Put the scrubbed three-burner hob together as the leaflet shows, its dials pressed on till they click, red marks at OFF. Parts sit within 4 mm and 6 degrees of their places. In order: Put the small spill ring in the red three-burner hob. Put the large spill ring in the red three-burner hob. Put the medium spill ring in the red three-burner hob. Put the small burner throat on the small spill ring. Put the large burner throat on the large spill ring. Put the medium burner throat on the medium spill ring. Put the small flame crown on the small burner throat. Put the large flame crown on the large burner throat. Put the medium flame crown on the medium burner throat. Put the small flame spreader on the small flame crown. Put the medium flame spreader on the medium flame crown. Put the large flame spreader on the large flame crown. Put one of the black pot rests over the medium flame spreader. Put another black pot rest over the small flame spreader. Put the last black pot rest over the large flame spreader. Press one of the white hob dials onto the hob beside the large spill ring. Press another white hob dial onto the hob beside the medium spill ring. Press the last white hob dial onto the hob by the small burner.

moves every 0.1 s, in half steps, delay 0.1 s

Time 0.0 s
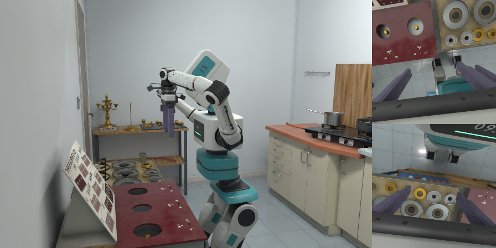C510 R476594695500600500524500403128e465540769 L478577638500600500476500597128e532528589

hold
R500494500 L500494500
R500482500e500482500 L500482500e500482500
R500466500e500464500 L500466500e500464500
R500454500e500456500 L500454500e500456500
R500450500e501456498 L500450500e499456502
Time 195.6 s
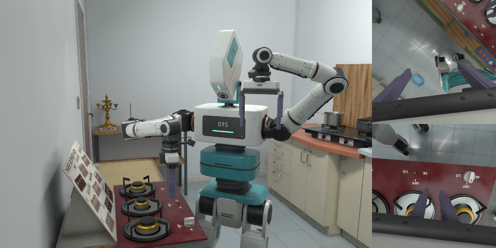C510 R482625558500600499515499401030e433571618 L571559559500600500410500544128e642515564

R444498586503506500500
R443500587503508500500
R443502587503508500500
R443502587503506500500
R442502586503506500500
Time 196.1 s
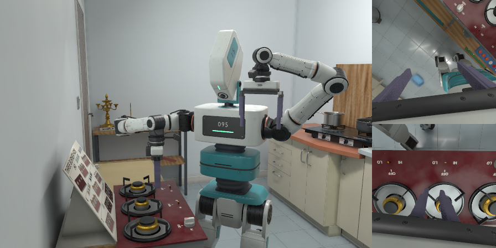C510 R468624579500600499509499400030e423572639 L571559559500600500410500544128e642515564

R443500587503508500500
R444500586502508501500
R443500585502506501500
R444502586503506500500
R444502586501506498500
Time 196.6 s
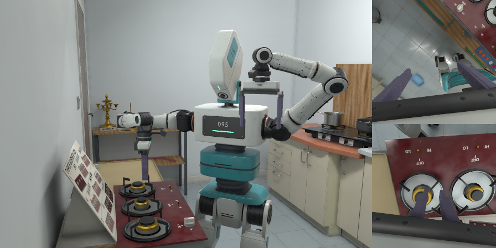C510 R450624605500600500502500400030e422570677 L571559559500600500410500544128e641515564

R450500575500506500500
R460500562502506501500
R475500539
R488500516
hold
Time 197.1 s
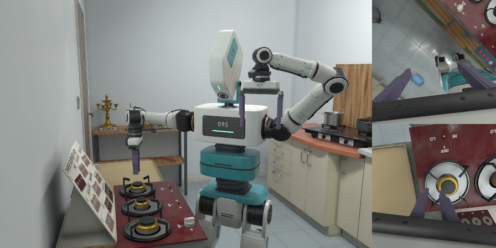C510 R440624621500600499498499400030e428567695 L571558559500600500410500544128e641515564

hold
hold
B500500504
B500500513
B500500527
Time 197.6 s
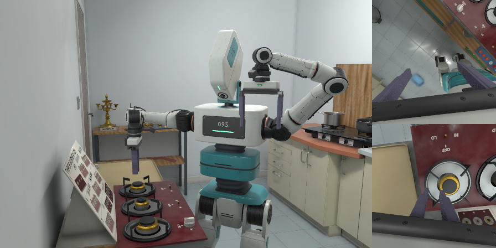C510 R440624621500600500498500400030e428567695 L571559559501600500410501544128e642515565

R501500498 B500500541
L503500500 B500500553
R501500498 B500500562
B500500569
R501500498 B500500572
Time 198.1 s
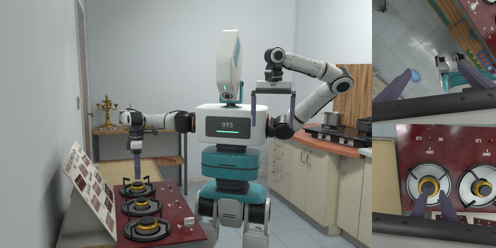C510 R447624599500600500518500402030e420567664 L588558563500600500403500525128e658515585

B500500572
B500500570
B500500564
B500500555
R499500502 B500500544
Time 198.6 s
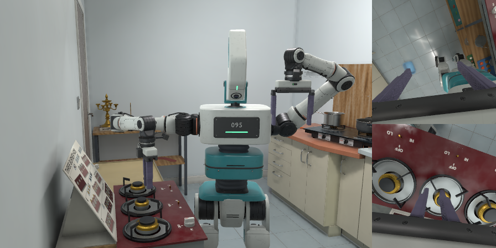C510 R461624573500600500541500409030e419567635 L606559573500600500400500502128e668515608

B500500532
B500500518
R499500502 B498500506
L498500499 B490500499
B478500498
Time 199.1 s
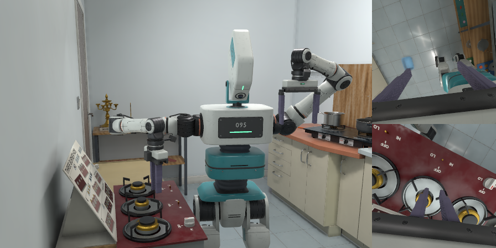C510 R469625564500600500550500413030e421567623 L614559578500600500400500491128e671515621

B465500499
B455500499
B447500498
B441500498
B437500498
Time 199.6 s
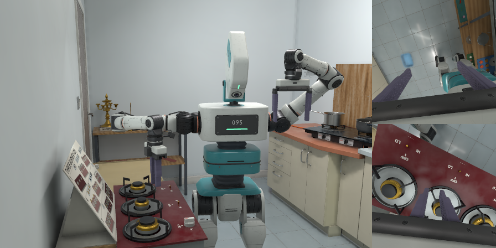C510 R467625585500600500549500413030e419567642 L611559598501600500400501492128e669515639

B436500498
B438500498
B442500498
B448500498
B456500499
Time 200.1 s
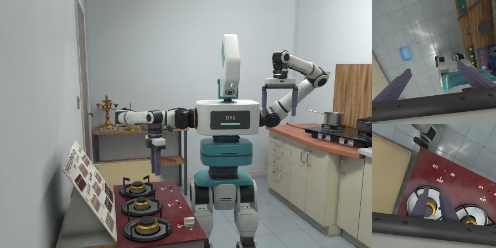C510 R464624620500600500549500413030e417567677 L608558632501600500400501493128e667515672

B465500499
B477500499
B489500500
hold
hold
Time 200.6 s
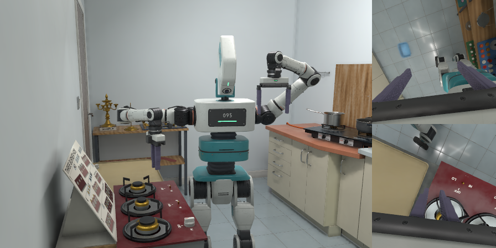C510 R462624637500600500548500412030e415567694 L607558649501600500400501493128e665515688

hold
hold
hold
hold
R479502514500502500500
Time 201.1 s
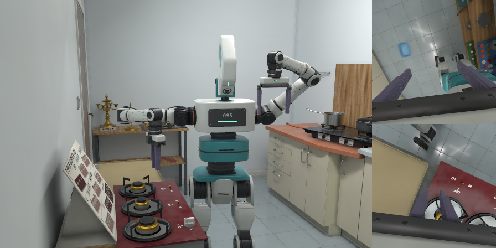C510 R462624636500600500548500412030e415567694 L607558648501600500400501493128e665515688

R457504530500504500500
R436508544500504500500
R421514553500506500500
R415516556500508500500
R415518556500506500500e526488601
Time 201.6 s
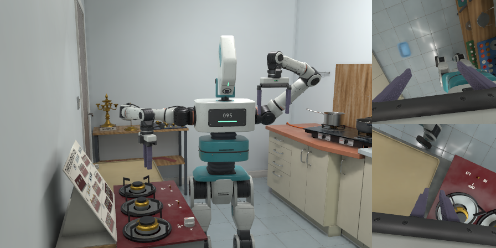C510 R449626645500600500545500411030e416564713 L607559648500600500400500493128e665515688

R416518557500506500500e530496586
R416518557502508501500
R415520556500508503500
R415520556500506503500
R416518557500506500500
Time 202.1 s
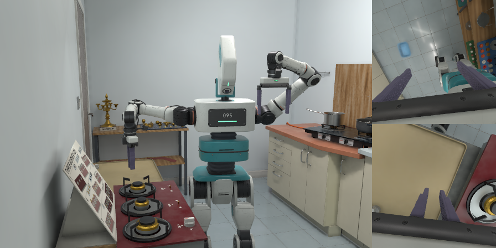C510 R423632662500600500539500408030e426560739 L607559648500600500400500493128e665515688

R416518557500506500500e523502535
R415520556500508503500e520506530
R415520556500508503500e514508521
R416520557502506501500
R415520558502506501500
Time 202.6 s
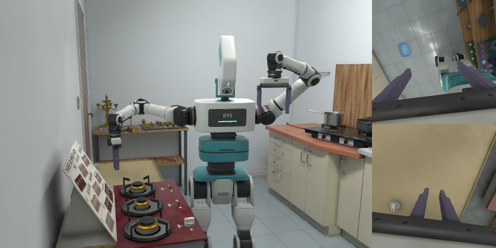C510 R400638678501600500533499405030e431561746 L607558648500600500400500493128e665515688

R415518556500508503500
R415518556500508503500e497512498
R415520556502506501500e493516492
R419520554502506501500e490516487
R432516543500506503500e490510487
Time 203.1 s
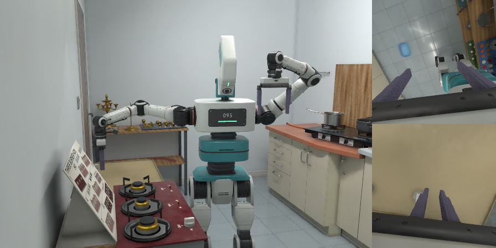C510 R379642692501600500527500404030e430564745 L607559648500600500400500493128e665515688

R449510531e489506484 Le500500500
R472506517
R492502504
R498498499500502500500
hold
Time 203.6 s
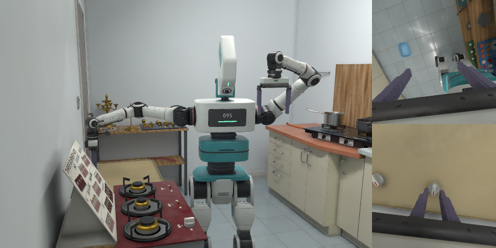C510 R368645699500600500524500403030e428566742 L607558648500600500400500493128e665515688

R501500498500500500500
R500504500
R500522500
R498542499500502500500
R498544499
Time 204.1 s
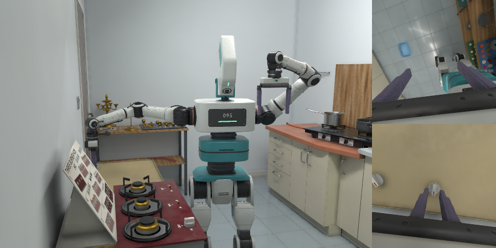C510 R368648699500600500524500403030e428567742 L607559648501600500400501493128e665515688

R500534500
R500518500
hold
hold
R500500500500502500470
hold
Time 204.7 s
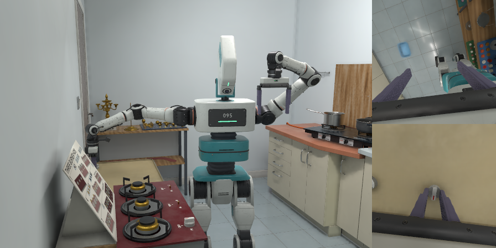C510 R368655699500600500523500403030e427568741 L607559648501600500400501493128e665515688

hold
hold
hold
hold
R501496498
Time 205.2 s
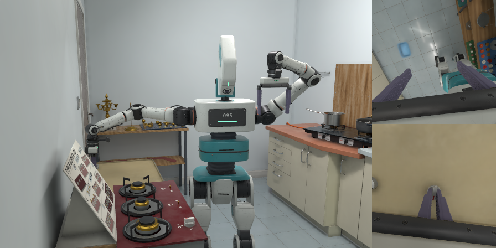C510 R368655699500600500522500403011e427568741 L607559648501600500400501493128e665515688

R501482498
R500468500
R502462501e504490505
R502464501e504492505
R499476502e504498505
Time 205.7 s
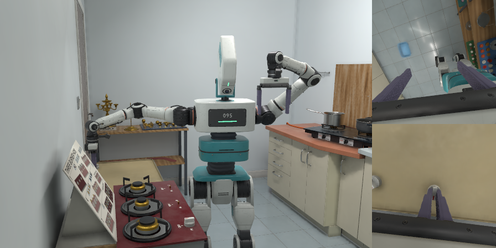C510 R368648699500600500522500403011e428566742 L607559648501600500400501493128e665515688

Re500500500
hold
hold
hold
hold
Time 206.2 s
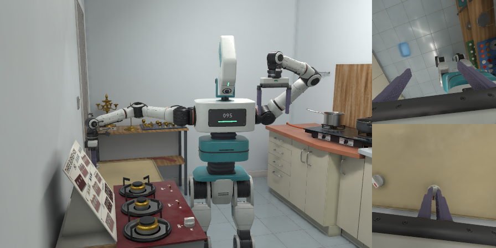C510 R368646699500600500522500403011e428566742 L607559648501600500400501493128e665515688

R519494485
R543488467
R562482452
R574476443
R579476440e507488508
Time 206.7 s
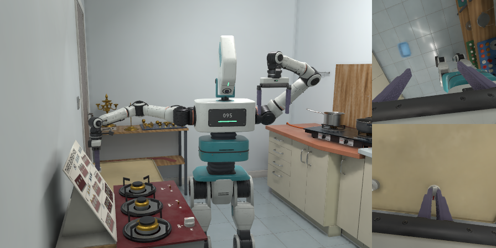C510 R378643691499600500522500403011e430562745 L607559648501600500400501493128e665515688

R582476439e502496501
R580476438e496496495
R581474436498498499500e493496490
R581476436
R580476438
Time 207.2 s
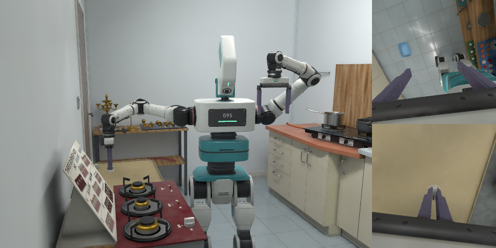C510 R400636674499600500523500403011e429561743 L607559648501600500400501493128e665515688

R580476438
R582476439
R581476436e472508451
R581476436e469514441
R580476438
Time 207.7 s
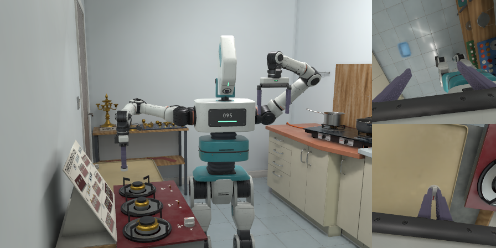C510 R420630659499600500523500403011e424560734 L607558648501600500400501493128e665515688

R580476438
R580476438
R580478438
R583480438
R583484438
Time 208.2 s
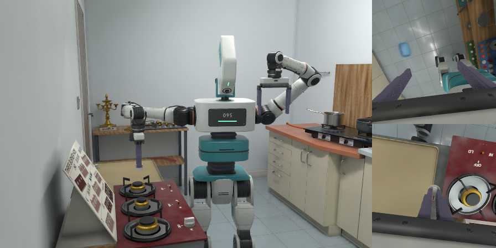C510 R442623642499600500523500403011e416563712 L607559648501600500400501493128e665515688

R581494436
R581506436
R580520438
R575530442
R562532452
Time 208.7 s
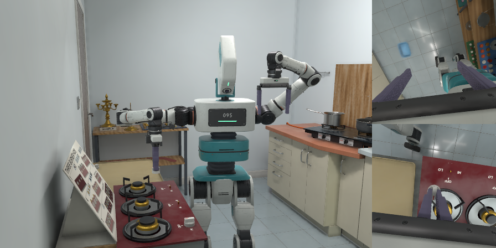C510 R465623625499600500523500403011e417570681 L607559648501600500400501493128e665515688

R547526465
R525514481498498499500
hold
hold
hold
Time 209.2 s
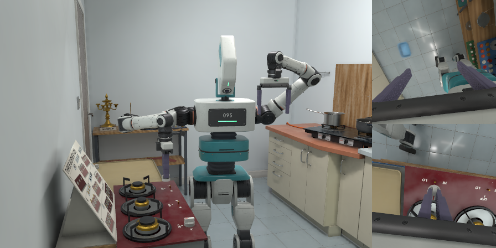C510 R475629617500600500524500403011e422574668 L607559648501600500400501493128e665515688

R516512505
R532524507
R527532508
R512536504
R504532501
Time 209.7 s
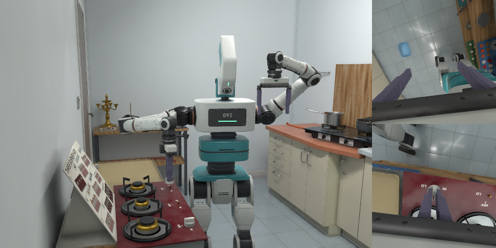C510 R480633618500600500524500403011e423575666 L607559648501600500400501493128e665515688

R500528500
R502528501
R502524501e499500502
R502522501e500500500
Re500502500
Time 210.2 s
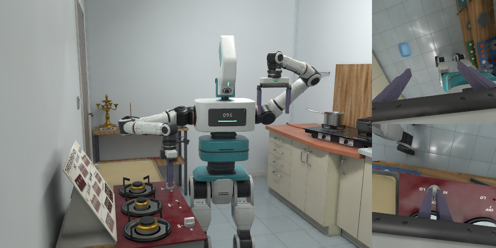C510 R480639618500600499524499403011e423576667 L607559648500600500400500493128e665515688

R500522503503500500500
hold
hold
R502508501
R502498501
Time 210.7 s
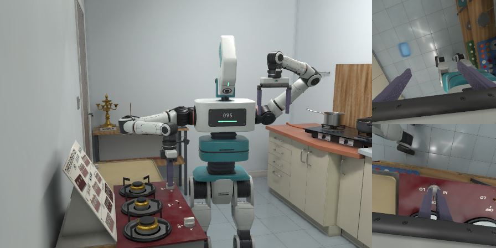C510 R480639618500600499524499403011e423576666 L607559648500600500400500493128e665515688

R502496501
hold
hold
hold
R502496501500500500519
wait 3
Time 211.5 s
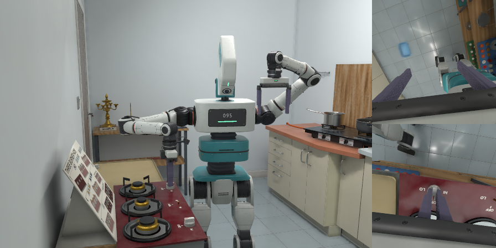C510 R480639618500600500524500403011e423576666 L607558648501600500400501493128e665515688

hold
hold
R500496500500500500526
R500474500
R498452503
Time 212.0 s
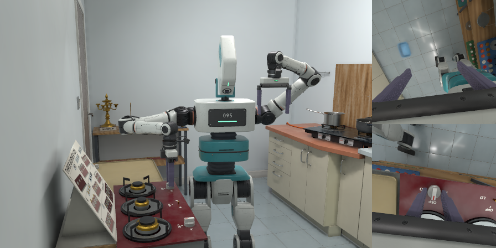C510 R480637618500600500524500403056e423575666 L607559648501600500400501493128e665515688

R482444514500504500500
R463450529500508500500
R439466547501512498500
R421482560503516500500
R415494566502516501500
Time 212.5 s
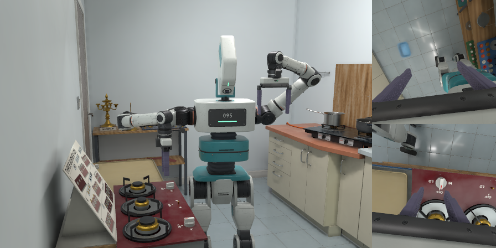C510 R473625624500600499518499402056e419571676 L607559648500600500400500493128e665515688

R413498567502516501500
R413502567500518500500
R413506567500518500500e509476623
R413510567502516501500
R415512566502516501500
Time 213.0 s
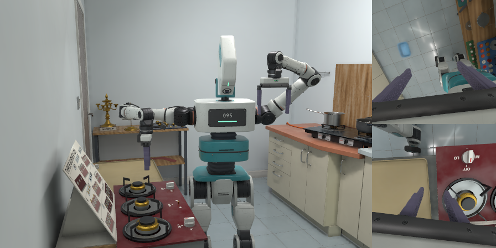C510 R449625642500600499502499400056e416563710 L607559648500600500400500493128e665515688

R415514566502516501500
R413514567502518501500
R413516567502518501500e536492575
R415516566500516500500e534500564
R415516566500516500500e531500551
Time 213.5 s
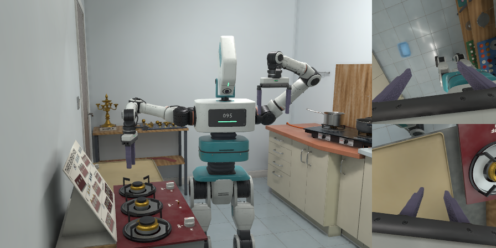C510 R425629661500600500486500401056e425559736 L607559648500600500400500493128e665515688

R415516568502518501500e529500545
R415516568500518503500
R416514567500516503500
R417514570502516501500
R418516571502516501500
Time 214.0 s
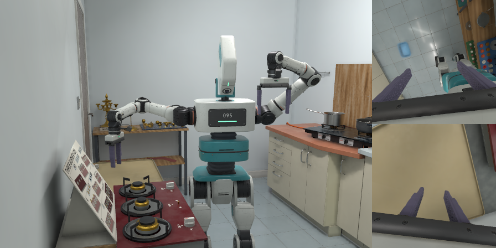C510 R399634681501600500469500405056e433559748 L607559648500600500400500493128e665515688

R420516572500518503500e509510512
R421514573500518503500e506516509
R423516577502516501500
R428516581502516501500
R434516583500518503500
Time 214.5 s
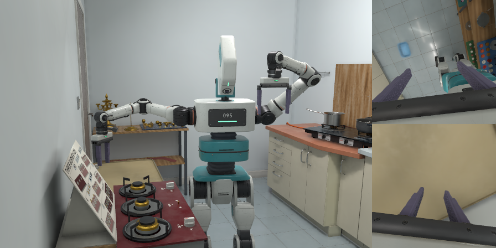C510 R380638700501600500456500410056e434561750 L607558648500600500400500493128e665515688

R440516588500518503500
R448516594502516501500e499520502
R456514597502514501500
R466516600500514500500
R472516599502514501500
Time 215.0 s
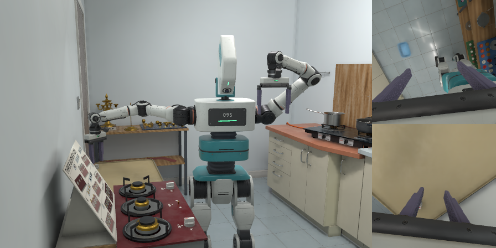C510 R364642725501600500442500418056e434565750 L607558648500600500400500493128e666514688

R471512581502514501500
R469508557502510501500
R480506530502506501500
hold
hold
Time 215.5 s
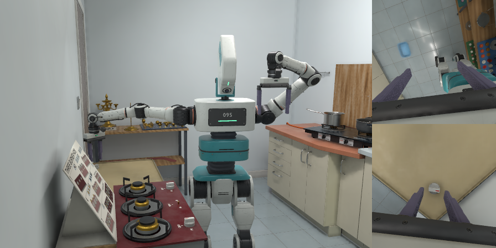C510 R357645744501600499434500425056e431568747 L607559648500600500400500493128e666514688

hold
R498522499500498500500
R497544498
R497546498
R498534499
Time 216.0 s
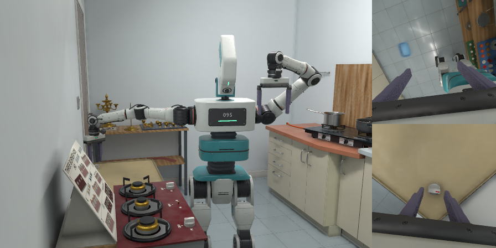C510 R357650744500600500434500425056e431571746 L607559648501600500400501493128e666514688

R500518500
hold
hold
R500500500500500500468
hold
hold
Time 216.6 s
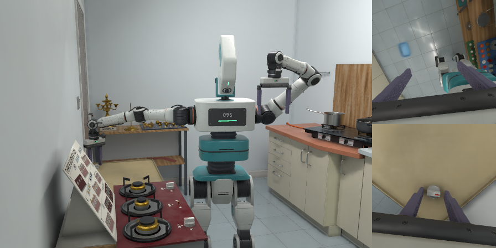C510 R357654744500600500434500425056e430573745 L607559648501600500400501493128e666514688

hold
hold
hold
R500498500
R500484500
R502468501
